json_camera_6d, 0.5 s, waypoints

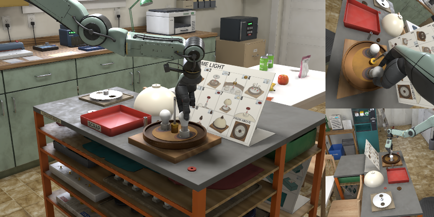R 81 24 1439, 5 100 6, -16 -5 99, 22, tips 19 27 149, 20 83 150, 8 54 76, -13 52 67. Base. Camera 606, -1 -95 -31
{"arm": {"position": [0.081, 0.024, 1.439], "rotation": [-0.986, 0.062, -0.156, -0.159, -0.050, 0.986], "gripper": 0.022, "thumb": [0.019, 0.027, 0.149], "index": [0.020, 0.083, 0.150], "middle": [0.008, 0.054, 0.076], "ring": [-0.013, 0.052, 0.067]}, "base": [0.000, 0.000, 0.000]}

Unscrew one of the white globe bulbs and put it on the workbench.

{"arm": {"position": [0.082, -0.004, 1.435], "rotation": [-0.986, 0.062, -0.156, -0.159, -0.049, 0.986], "gripper": 0.008, "thumb": [0.020, 0.038, 0.147], "index": [0.022, 0.070, 0.147], "middle": [0.008, 0.054, 0.076], "ring": [-0.013, 0.052, 0.067]}, "base": [0.000, 0.000, 0.000]}
